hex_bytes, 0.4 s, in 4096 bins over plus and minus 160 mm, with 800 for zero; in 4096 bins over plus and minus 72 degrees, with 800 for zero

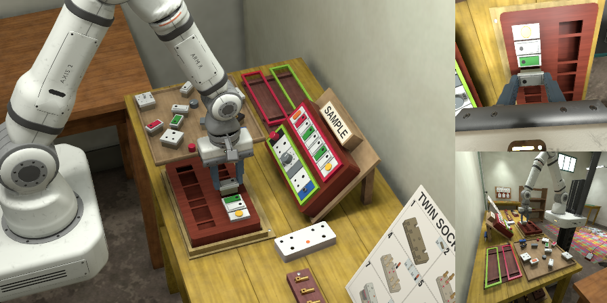R -64 1135 1221, 0 100 0, -96 0 -28, 42. Base. Camera 1225, -4 65 76, 100 6 0

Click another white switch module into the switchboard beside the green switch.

7F97FA8CE800800800B43800800800
